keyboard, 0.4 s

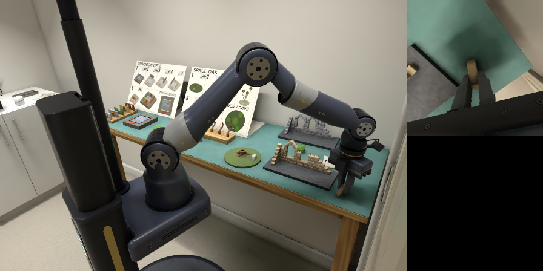R 405 566 683, 0 100 1, 46 0 -89, 13. Base. Camera 598, -3 46 89, 100 7 0

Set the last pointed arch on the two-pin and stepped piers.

> a7 r53 w15 e6 x13
